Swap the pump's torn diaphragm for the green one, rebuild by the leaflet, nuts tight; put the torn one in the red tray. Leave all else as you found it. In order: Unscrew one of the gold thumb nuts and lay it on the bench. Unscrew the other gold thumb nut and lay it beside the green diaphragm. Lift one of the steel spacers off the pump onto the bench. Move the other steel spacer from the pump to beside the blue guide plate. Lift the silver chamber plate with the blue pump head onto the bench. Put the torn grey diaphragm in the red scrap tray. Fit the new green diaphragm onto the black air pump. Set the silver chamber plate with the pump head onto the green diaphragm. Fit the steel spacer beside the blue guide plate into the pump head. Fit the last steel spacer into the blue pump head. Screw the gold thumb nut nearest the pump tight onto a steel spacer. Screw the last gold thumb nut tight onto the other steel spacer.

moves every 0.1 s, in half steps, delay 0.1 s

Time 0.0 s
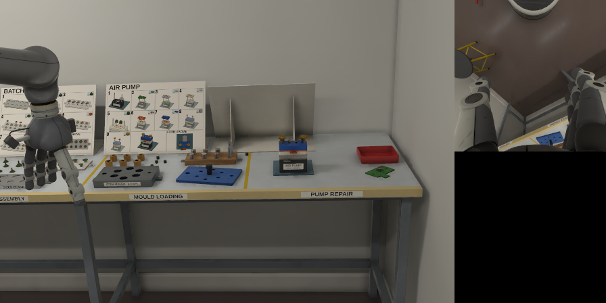C519 R394618536500600500429500570152t500408676i530590678m500590678r470590678e331531461

hold
Ri500503499r500503499
Ri500513494r500513494
Ri500520490r500520490
Ri500527483r500527483
Ri500521485r500521485
Ri500514489r500514489
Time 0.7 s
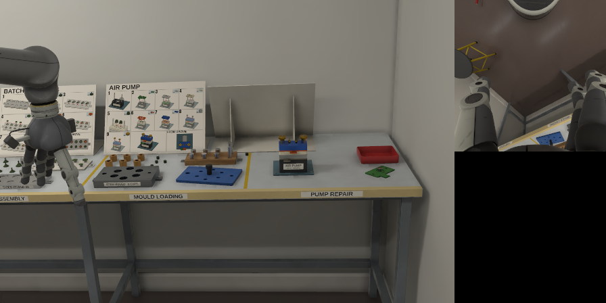C519 R394618536500600500429500570152t500407676i530618663m500590678r470618663e331531461

Ri500507494r500507494
hold
Rt500501500m500499500
R494500501500508500500t500509500m500491500
R484502501500522500500t500512500m500488500
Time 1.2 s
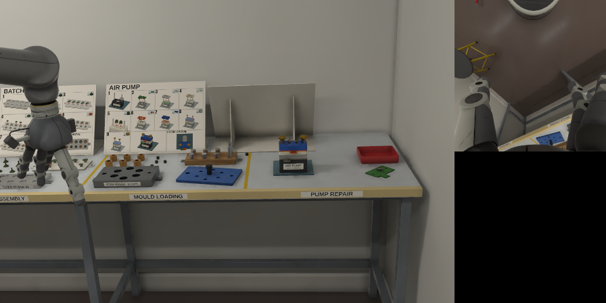C519 R394618536500600500431500572152t500410676i530625657m500587679r470625657e331531461

R468506503500544500500t500511499m500489499
R452508504500568500500t500509499m500490499
R442508505500580500500t500507500m500489500
R438508505500584500500t500507500m500488500
R440508507500584500500t500507500m500488500
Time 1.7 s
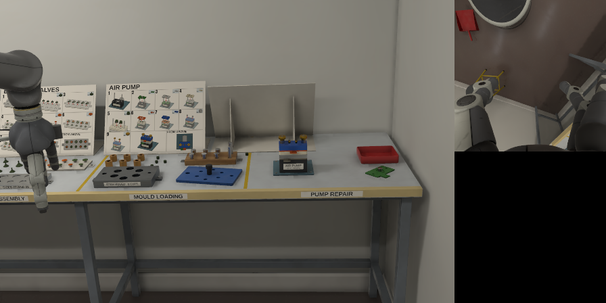C519 R380621537500600500486500599119t500425676i530625657m500568678r470625657e323528460

R440508507500584500500t500507500m500488500
R440508505500584500500t500508500m500488500
R442508505500582500500t500508499m500488500
R442508505500580500500t500509500m500488500
R442510505502580500500t500509500m500488500
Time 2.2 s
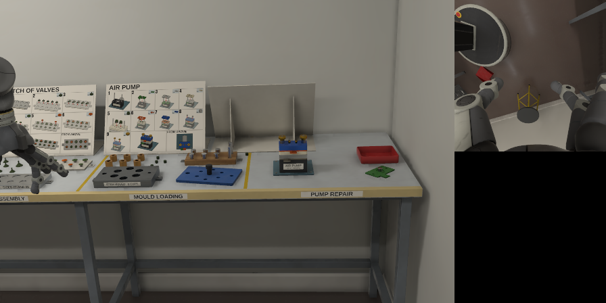C519 R364623538501600499562500579090t500436676i530625657m500549678r470625657e314525458

R442510505502580500500t500510500m500488500
R442508505500580502500t500510500m500488500
R442508507500580502500t500510500m500488500
R442508507500582500500t500510500m500495500
R442508505500582500500t500511500m500495500
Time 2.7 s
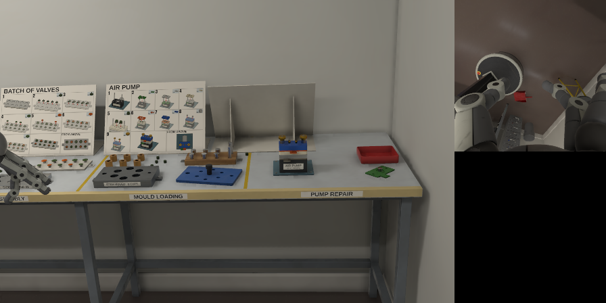C519 R348626540501600500599499512060t500449676i530625657m500532678r470625657e308524456

R444510505500580500500t500512500m500496500
R444510507502580500500t500512500
R442508505502580502500t500512500
R442508505500580502500t500505499i500499501m500492498r500499501
R444510505500580500500t500502500i500501500m500499500r500501500
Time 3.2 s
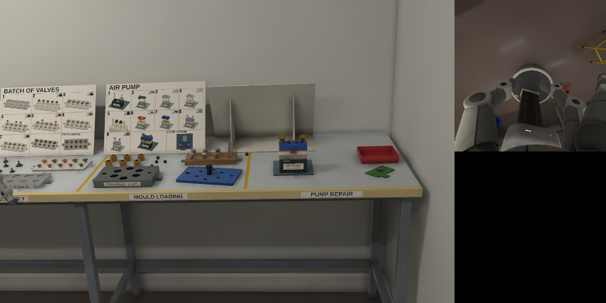C519 R332628541500600500579500439039t500465676i530625657m500527678r470625657e304523454

R444508507500580500500t500504499i500500501m500496499r500500501
R442508505500580500500t500515496i500495504m500483494r500495504
R448508505500572500500t500501500i500499500m500502501r500499500
R462506505500554500500t500500501i500502498m500508502r500502498
R476502502500534502500
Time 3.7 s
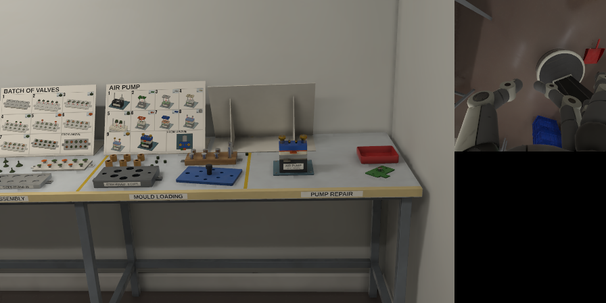C519 R319630543501600499523499403030t500470675i530623658m500523677r470623658e301523454

R490502501500514502500m500505501
hold
hold
hold
hold
B503500500
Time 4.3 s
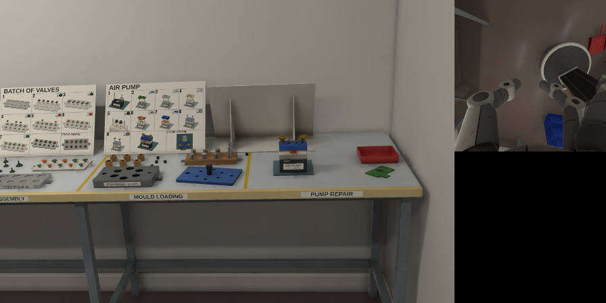C519 R317631543500600500517500401036t500469676i530625656m500528678r470625656e301523454

B508500499
B513500498
B518500498
B523500497
B527500497
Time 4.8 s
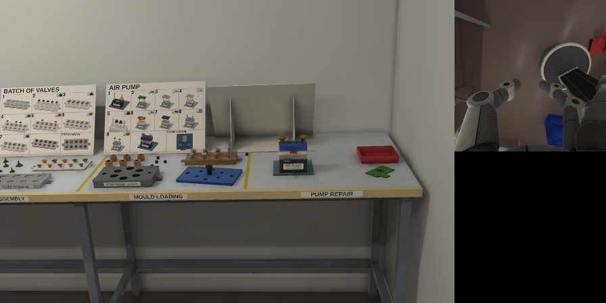C519 R324631548500600500516500401036t500469676i530625656m500528678r470625656e307523459

B531500496
B535500496
B540500495
B544500495
B547500494
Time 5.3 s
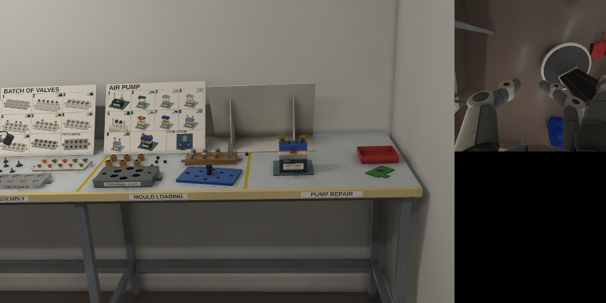C519 R340631562500600500515500401036t500469676i530625656m500528678r470625656e322523473

B551500494
B554500494
B557499493
B560499492
B563500494
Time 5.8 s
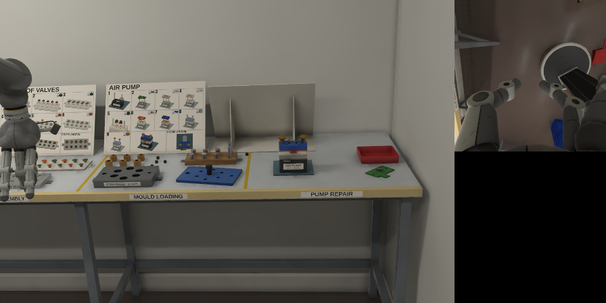C519 R365631582500600500512500401036t500469676i530625656m500528678r470625656e345523494

B566500494
B568499492
B570499492
B571499493
B572499493
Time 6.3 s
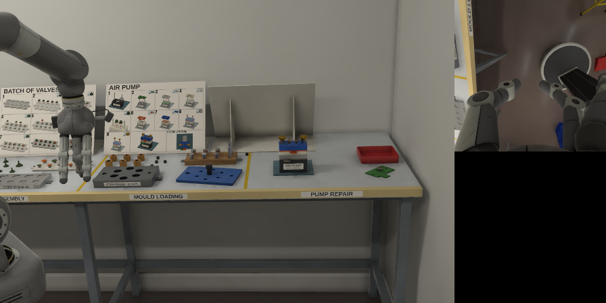C519 R396631606500600500509500400036t500469676i530625656m500528678r470625656e374523519

B573500493
B574500493
B574499490
B574499490
B574499493
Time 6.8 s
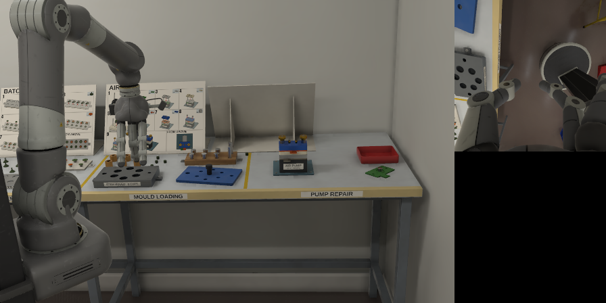C519 R431631631500600500506500400036t500469676i530625656m500528678r470625656e405523544

B574500493
B573500493
B571499491
B570499491
B568499493
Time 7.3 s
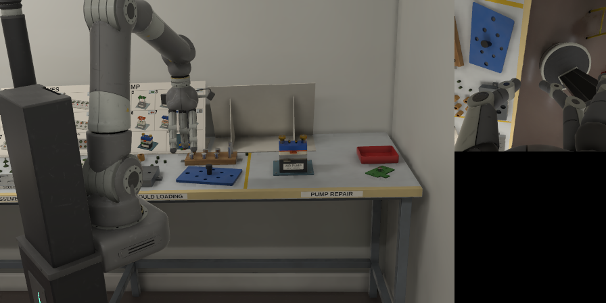C519 R466631655500600500503500400036t500469676i530625656m500528678r470625656e438523569

B566500494
R498498498 B564500494
B561500493
B558499492
B555499493
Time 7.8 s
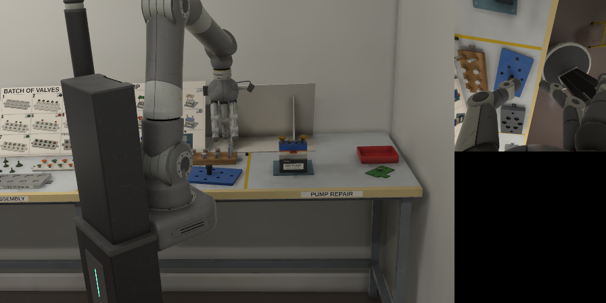C519 R497631674500600499500499400036t500469676i530625656m500528678r470625656e466523589

B552500495
B549500496
B545500495
B541500495
B536500496
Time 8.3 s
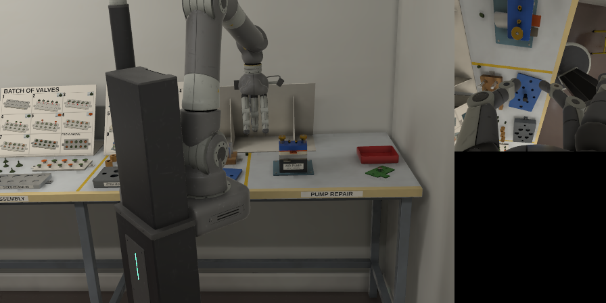C519 R520631688500600499499499400036t500469676i530625656m500528678r470625656e488523604

B532500496
B528500496
B524500497
B519500498
B514500498
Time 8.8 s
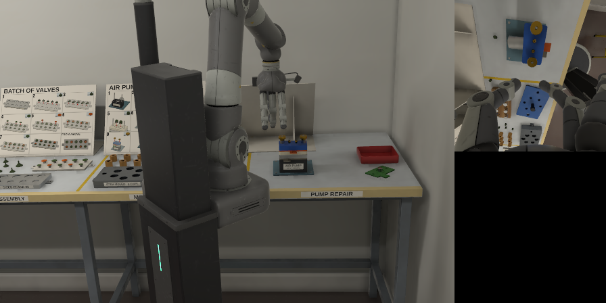C519 R533631696500600499497499400036t500469676i530625656m500528678r470625656e500523612

B509500499
B504500499
hold
hold
hold
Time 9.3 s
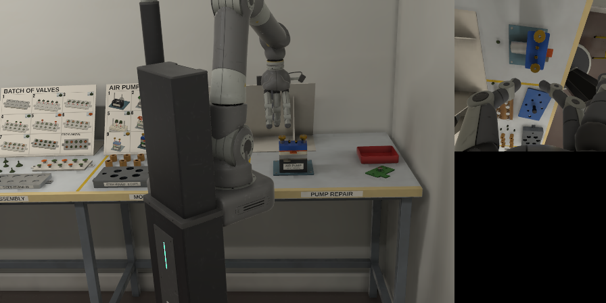C519 R536631697500600500497500400036t500469676i530625656m500528678r470625656e502523613

R502502500
R509508493
R517516486
R519530484
R517540486
R511544491
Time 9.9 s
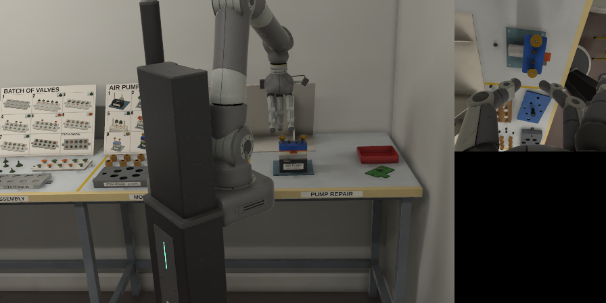C519 R539636694500600500497500400036t500469676i530625656m500528678r470625656e504523614

R504542496
R500532498
R500522500
R500510500
hold
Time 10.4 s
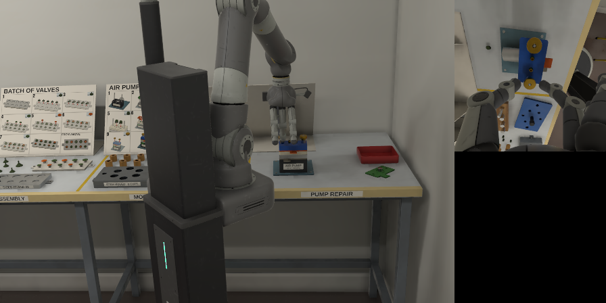C519 R540645694500600499497499400036t500469676i530625656m500528678r470625656e506524617

hold
Rt500504500m500496500
Rt500505500m500495500
Rt500505500m500495500
R500500500t500505500m500495500
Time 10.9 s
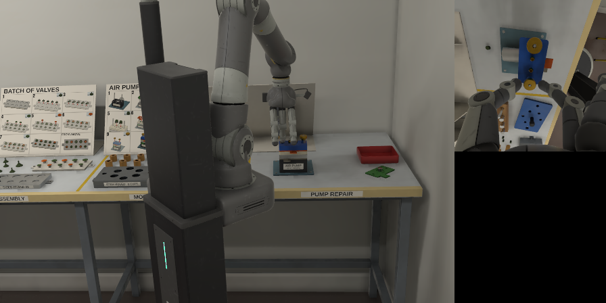C519 R540645694500600500497500400029t500472676i530625656m500525678r470625656e505524617

Rt500505500m500495500
Rt500502500m500495500
Rt500506498i500499501m500491497r500499501
Rt500518493i500495505m500473488r500495505
Rt500529486i500493506m500458476r500493506
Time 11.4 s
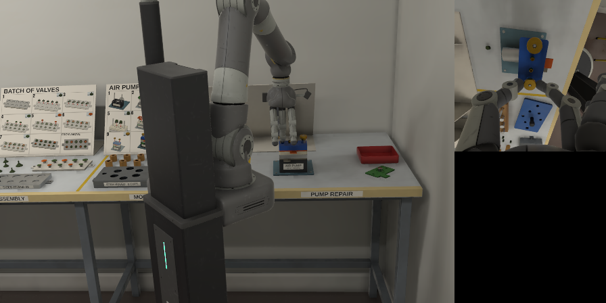C519 R540645694500600500497500400020t500476676i530624657m500520678r470624657e506524617

Rt500532484i500493506m500454472r500493506
R500498500500498500500t500532484i500492506m500453472r500492506
R500498500500484500500i500492506r500492506
R500498500500466500500i500492506r500492506
R500498500500440500500i500492505m500454472r500492505
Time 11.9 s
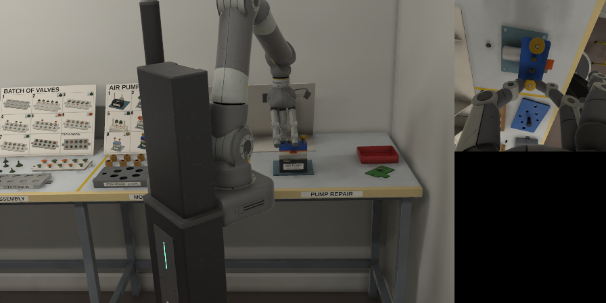C519 R540645694500600499510499401018t500478675i530612667m500519677r470612667e506524617

R500498500502416500500i500492505r500492505
R500498500502404502500i500493504r500493504
R500498500500402502500i500492504r500493504
R500498500500402500500
R500498500502404500500i500495503r500495502
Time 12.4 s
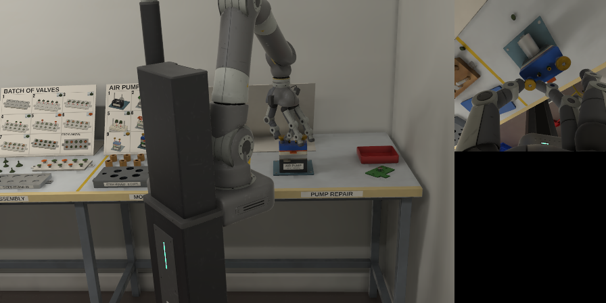C519 R540645694500600499583500445018t500478675i530600674m500519677r470601674e507524617

R500498500500404500500i500495502
R500498500500404502500r500496501
R498498500500404502500r500496501
R498498500500402502500
R498498498500402502500
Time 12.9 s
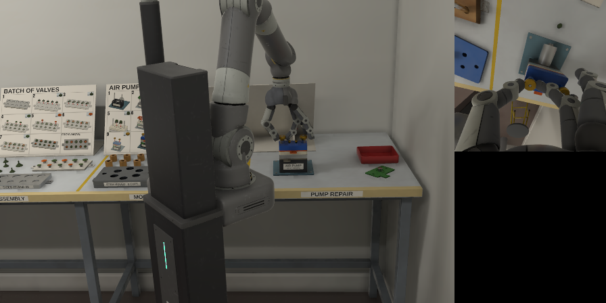C519 R540645694500600499594500534018t500478675i530595676m500519677r470594676e508524616

R498498498500404500500
R498498498500404500500
R498498498500404502500
R500500498500404502500
R498500498500404500500
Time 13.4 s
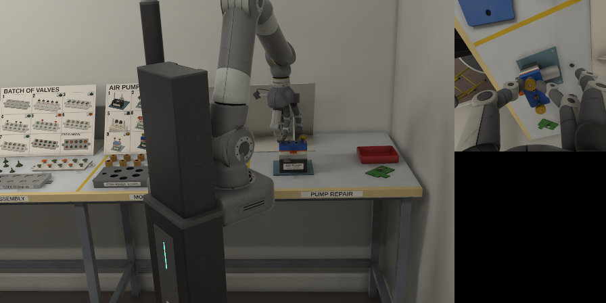C519 R540645694500600500530500596018t500478675i530595676m500519677r470594676e508524615

R498498498498404500500
R500498498498404500500
R500500498498404502500
R498500498500402500500
R500500498500402500500
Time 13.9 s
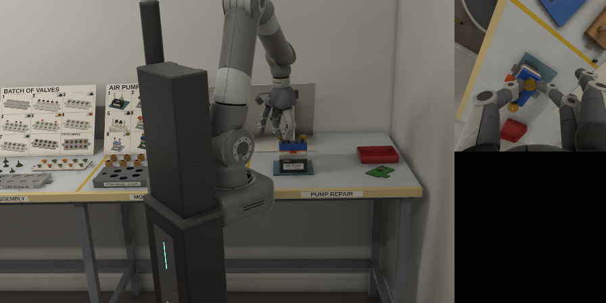C519 R540645694500600500441500581018t500478675i530595676m500519677r470594676e510524615

R500498498498404500500
R500500498498404500500
R500500498500408500500t500527488m500459478
Rt500512496m500481493
R500500498500504500500t500499500m500500501
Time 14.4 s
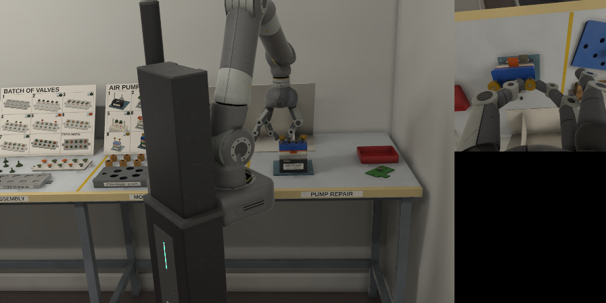C519 R540645694500600500401500516019t500477675i530595676m500520678r470594676e511524614

R500500498498552500500t500498500m500501500
R500500498498582500500t500497500m500502500
R500500500500596498500t500497499m500503499
R500500500500598498500t500494500i500512494m500506500r500512494
R500500500500596500500t500496501i500520489m500507500r500517491
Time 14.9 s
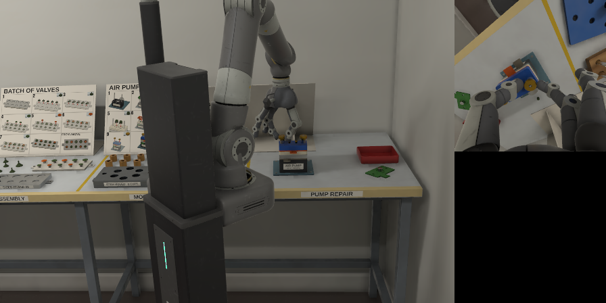C519 R540645694500600500436500577029t500473675i530598675m500525678r470597675e510524615

R502500500500596500500t500497501i500520488m500504500r500521488
R500500500500596500500i500516489r500514491
R498498500500598500500i500511491r500511492
R500498500500598500500i500507494r500509493
R500500500500596500500
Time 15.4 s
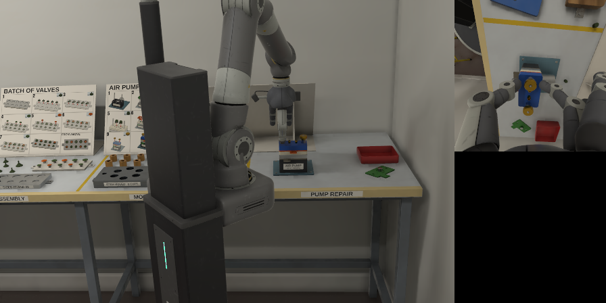C519 R540645694500600500525501597035t500470676i530622659m500528678r470621660e509524616

R500500500500596500500i500502498r500504497
R500500500500596500500
R500500498500596498500
R500500498500596498500
R500500500500596500500
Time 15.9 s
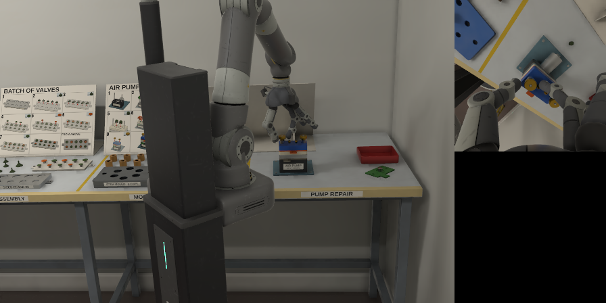C519 R540645694500600500592500538035t500470676i530624657m500528678r470625657e507524616

R500500500500596500500
R500500500500596500500
R500500500500596500500
R500500500500596500500
R500500500500596500500t500504500m500497500
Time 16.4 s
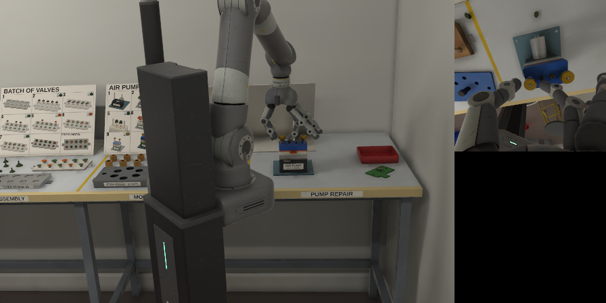C519 R540645694499600500586500449035t500470676i530624657m500528678r470625657e506524617

R500500500500596498500t500505500m500496500
R500500500500596498500t500505500m500496500
R500500500500596500500t500505500m500496500
R500500500500596500500t500505500m500496500
R500500500500570500500t500501500m500496500
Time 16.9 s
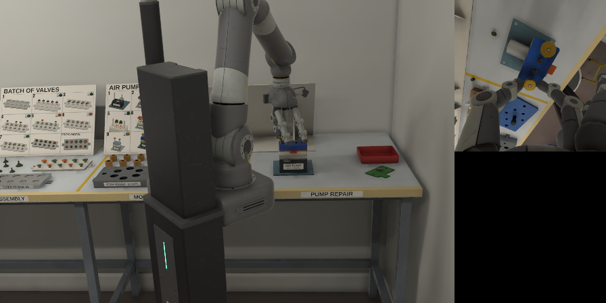C519 R540645694500600500511500401024t500475676i530624657m500523678r470625657e505524617

R502500500500530500500t500499500m500496501
Rt500508497i500499501m500490497r500499501
Rt500522491i500495504m500472487r500496503
Rt500533484i500493506m500458475r500492506
R500498500500490500500t500531485i500492506m500458475r500493506
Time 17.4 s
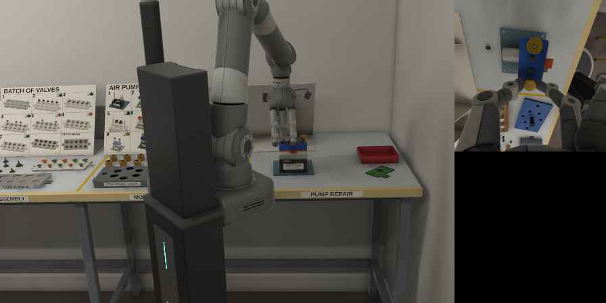C519 R540645694500600500497500400019t500478675i530620660m500520677r470620661e505524617

R500498500500476500500t500529487i500492506m500460478r500492506
R500498498500450500500t500528487i500492506m500462479r500492506
R500498498500422500500t500527488i500492505m500463480r500492506
R500498498500408500500t500526489i500492505m500464481r500492505
R500498498500404500500i500492505m500464482r500493505
